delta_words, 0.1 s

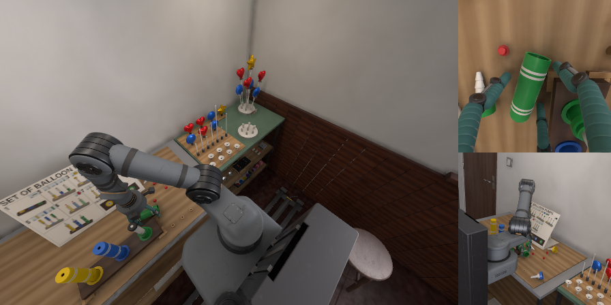R -418 820 248, 1 100 1, 100 -1 -2, 88. Base. Camera 848, 0 78 63, 100 0 0

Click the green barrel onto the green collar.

R down 1 tipaway 0 B500500500
